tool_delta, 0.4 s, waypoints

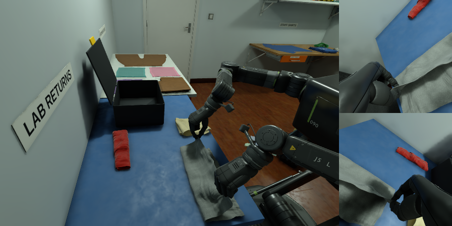R 152 495 600, 9 99 -8, -98 7 -18, 0, tips 16 42 122, 17 54 124, 7 45 63, -10 43 56, -22 42 51. L 201 494 334, 8 99 -6, 98 -7 18, 0, tips 14 -42 124, 17 -54 125, 6 -45 63, -10 -43 56, -22 -41 51. Base. Camera 577, 3 53 84, 100 -5 0

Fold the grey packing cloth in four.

R498479513500500500500t501510496i501489495m500500500r500500500l500500500 L501521513500501500500t503485494i503515494r500500500l500500500 B500499500
